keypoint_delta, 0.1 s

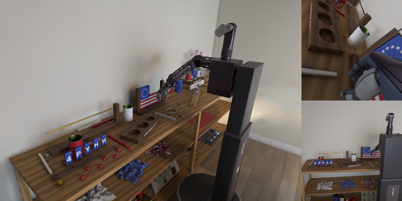R 112 583 1495, 0 100 0, -92 0 -38, 27, tips 12 20 105, 17 59 105, 3 59 105, -10 59 102, -24 62 92. Base. Camera 701, 1 37 93, 100 -3 0

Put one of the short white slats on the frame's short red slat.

R509510477500501510499501491t500500500i500500500m500500500r500500500l500500500 B500500500
